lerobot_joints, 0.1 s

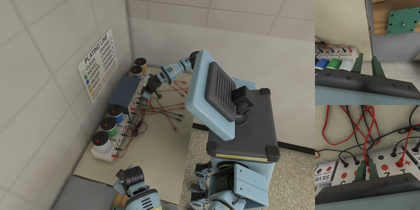R joints 114 50 -111 94 73 -55 52, 602 -306 97, 43 1 -90, -1 100 1, 11. L joints 128 67 -104 118 85 -69 33, 495 302 221, 40 -14 -90, 34 94 0, 26. Torso joints 469. Base. Camera 265 535 1109, 17 -62 -77, -96 -27 1
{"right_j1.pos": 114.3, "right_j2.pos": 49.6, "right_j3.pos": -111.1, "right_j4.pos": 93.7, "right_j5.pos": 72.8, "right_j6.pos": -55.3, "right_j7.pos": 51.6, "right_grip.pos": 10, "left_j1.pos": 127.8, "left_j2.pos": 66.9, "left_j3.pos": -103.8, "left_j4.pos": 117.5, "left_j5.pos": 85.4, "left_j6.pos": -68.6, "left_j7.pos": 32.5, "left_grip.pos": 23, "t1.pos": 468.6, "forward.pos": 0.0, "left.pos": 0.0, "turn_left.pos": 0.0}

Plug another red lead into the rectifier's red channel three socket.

{"right_j1.pos": 113.6, "right_j2.pos": 47.8, "right_j3.pos": -110.3, "right_j4.pos": 90.1, "right_j5.pos": 73.9, "right_j6.pos": -55.0, "right_j7.pos": 49.9, "right_grip.pos": 0, "left_j1.pos": 127.9, "left_j2.pos": 66.9, "left_j3.pos": -103.8, "left_j4.pos": 117.6, "left_j5.pos": 85.4, "left_j6.pos": -68.6, "left_j7.pos": 32.5, "left_grip.pos": 23, "t1.pos": 468.6, "forward.pos": 0.1, "left.pos": 0.0, "turn_left.pos": 0.0}
